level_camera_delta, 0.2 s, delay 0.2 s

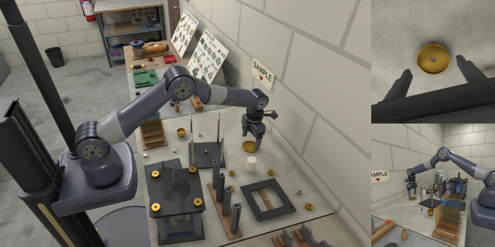R 255 757 793, 0 100 0, 35 0 -94, 88. Base. Camera 1652, -3 63 78, 100 5 0

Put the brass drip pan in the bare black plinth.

R503525499 B500500500
